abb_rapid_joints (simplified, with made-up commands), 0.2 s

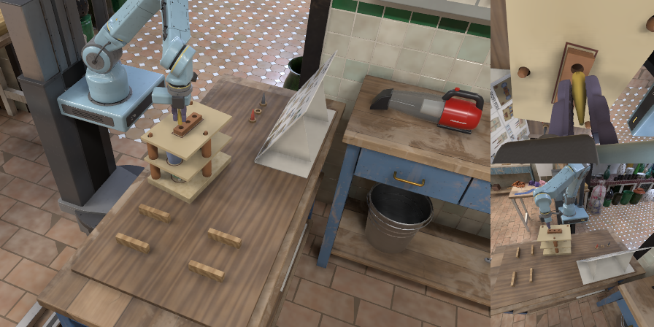R joints -10 40 -63 94 14 82 -12, 508 -253 268, 0 -1 -100, -96 -30 0, 13. Torso joints 513. Base. Camera 1020 -1167 1049, -23 70 -68, 93 35 4
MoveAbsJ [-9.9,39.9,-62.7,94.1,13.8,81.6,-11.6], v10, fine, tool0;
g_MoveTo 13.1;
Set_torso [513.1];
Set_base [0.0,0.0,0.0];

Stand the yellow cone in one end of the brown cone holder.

MoveAbsJ [-11.0,40.3,-63.0,96.0,16.2,77.9,-10.9], v40, fine, tool0;
g_MoveTo 9.8;
